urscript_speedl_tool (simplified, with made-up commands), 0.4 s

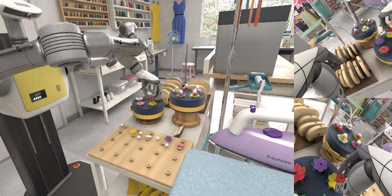R 9 305 742, -1 100 0, 98 1 -20, 20, tips 15 31 134, 26 68 135, 6 67 135, -12 46 60. L -40 183 1060, 0 100 0, -93 0 37, 104, tips 9 10 133, 25 -112 135, 6 -113 135, -11 -113 131. Base. Camera 452, -2 38 92, 100 5 0

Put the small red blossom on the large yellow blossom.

right: speedl(in_tool([0.003, 0.003, 0.010, 0.00, 0.00, 0.00]), a=5)
right: rq_move(242)
right: set_thumb([0.000, -0.007, 0.002])
right: set_index([0.000, 0.007, 0.002])
right: set_middle([0.000, 0.006, 0.004])
right: set_ring([0.000, 0.000, 0.000])
left: speedl(in_tool([0.001, 0.000, 0.000, 0.00, 0.00, 0.00]), a=5)
left: rq_move(0)
left: set_thumb([0.000, 0.000, 0.000])
left: set_index([0.000, 0.000, 0.000])
left: set_middle([0.000, 0.000, 0.000])
left: set_ring([0.000, 0.000, 0.000])
set_base([0.000, 0.000, 0.000])
